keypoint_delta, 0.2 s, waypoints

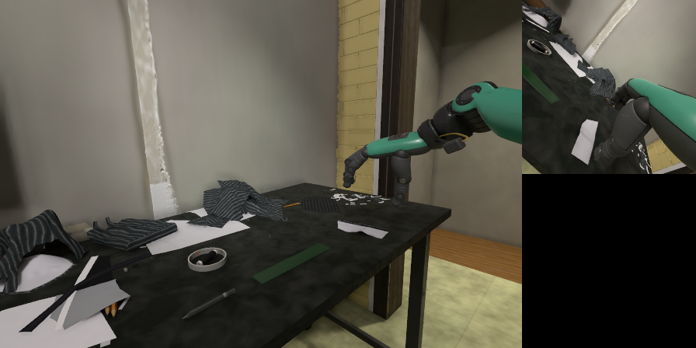R 268 167 630, -11 93 35, -75 -31 59, 99, tips 21 -2 153, 30 118 155, 6 118 154. Camera 1036, -1 18 98, 100 4 0

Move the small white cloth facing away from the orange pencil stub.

R501496496502502504495494508t500501500i500500500m500500500
